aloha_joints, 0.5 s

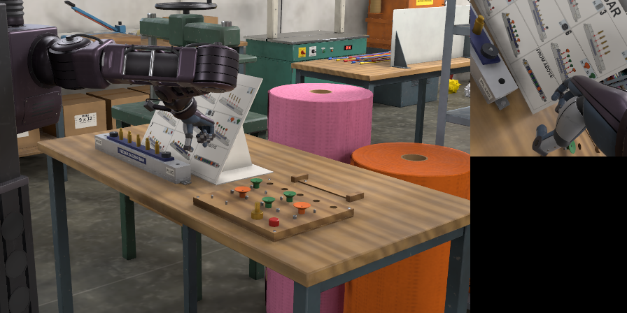R joints 103 81 -124 141 36 -70 75, 380 -276 98, -2 -14 -99, 100 -7 -1, 30, tips 13 10 91, 13 69 91, 5 36 62, -8 34 55, -18 33 50. Torso joints 641. Base. Camera -1039 -1154 550, 85 46 -27, 48 -88 0
[1.790, 1.412, -2.158, 2.465, 0.627, -1.227, 1.305, 0.37, 0.013, 0.010, 0.091, 0.013, 0.069, 0.091, 0.005, 0.036, 0.062, -0.008, 0.034, 0.055, -0.018, 0.033, 0.050, 0.641, 0.000, 0.000, 0.000]

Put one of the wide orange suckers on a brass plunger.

[1.744, 1.790, -2.105, 2.407, 0.564, -1.181, 0.980, 0.37, 0.013, 0.009, 0.091, 0.013, 0.069, 0.091, 0.005, 0.036, 0.063, -0.008, 0.033, 0.055, -0.017, 0.033, 0.051, 0.641, 0.000, 0.000, 0.000]
